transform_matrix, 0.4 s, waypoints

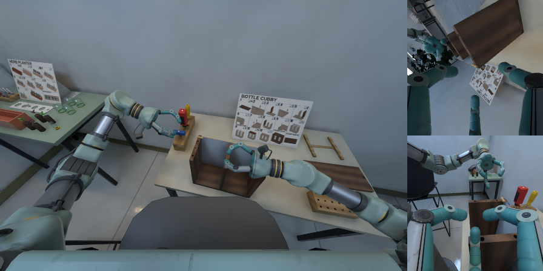R 369 -81 296, 32 93 -15, 79 -35 -50, 30, tips 0 -23 133, 20 11 133, -20 12 133. L 514 127 297, -16 -86 -48, 9 47 -88, 74, tips 0 53 147, 35 -20 143, -36 -21 144. Base. Head 0 49. Camera 104 0 729, 66 0 -75, 0 -100 0
right matrix: 0.516 0.794 0.321 0.369 -0.039 -0.353 0.935 -0.081 0.856 -0.495 -0.151 0.296; gripper: 0.030; thumb: 0.000 -0.023 0.133; index: 0.020 0.011 0.133; middle: -0.020 0.012 0.133
left matrix: -0.983 0.091 -0.160 0.514 0.184 0.473 -0.862 0.127 -0.003 -0.876 -0.482 0.297; gripper: 0.074; thumb: 0.000 0.053 0.147; index: 0.035 -0.020 0.143; middle: -0.036 -0.021 0.144
base: 0.000 0.000 0.000
head: 0.001 0.851

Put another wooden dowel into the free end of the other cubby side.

right index: 0.019 0.011 0.133; middle: -0.019 0.012 0.133
left matrix: -0.892 0.430 -0.140 0.512 0.382 0.553 -0.741 0.106 -0.241 -0.714 -0.657 0.312; gripper: 0.041; thumb: 0.000 0.035 0.136; index: 0.020 -0.012 0.132; middle: -0.020 -0.012 0.132
